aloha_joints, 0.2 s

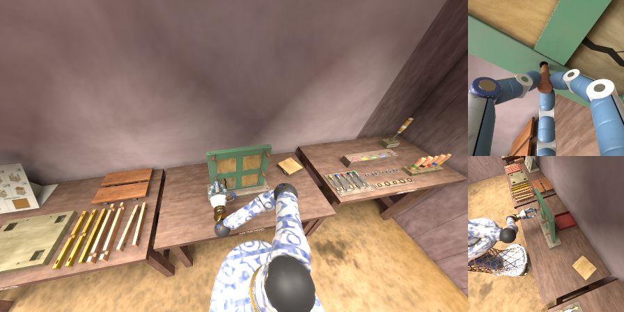R joints 32 103 49 120 -31 -101 117, 574 138 210, 100 1 2, 2 0 -100, 9, tips 0 -14 145, 10 7 145, -9 6 144. Torso joints 587. Base. Head -10 43. Camera 22 136 937, 72 -13 -68, -18 -98 0
[0.550, 1.801, 0.857, 2.090, -0.543, -1.754, 2.034, 0.06, 0.000, -0.014, 0.145, 0.010, 0.007, 0.145, -0.009, 0.006, 0.144, 0.587, 0.000, 0.000, 0.000, -0.178, 0.750]

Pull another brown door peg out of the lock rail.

[0.550, 1.803, 0.855, 2.097, -0.545, -1.764, 2.031, 0.25, 0.000, 0.019, 0.121, -0.025, -0.016, 0.109, 0.023, -0.015, 0.112, 0.587, 0.000, 0.000, 0.000, -0.178, 0.750]
